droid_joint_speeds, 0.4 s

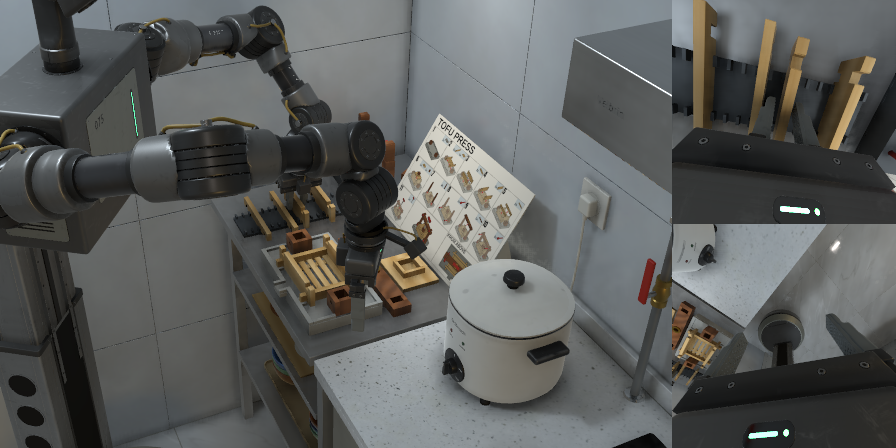R joints 111 13 -119 74 -73 26 150, 616 -177 373, 0 0 -100, 0 -100 0, 110. L joints 70 66 -123 90 -52 -16 -120, 313 588 40, -15 21 -97, 82 57 0, 25. Torso joints 921. Base. Camera 791 -1318 1316, -16 81 -56, 98 19 0

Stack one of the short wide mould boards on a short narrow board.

[0.00, 0.00, 0.00, 0.00, 0.00, 0.00, 0.00, 0.00, 0.00, 0.00, 0.00, 0.00, 0.00, 0.00, 0.00, 1.00, 0.000, 0.000, 0.000, 0.000]
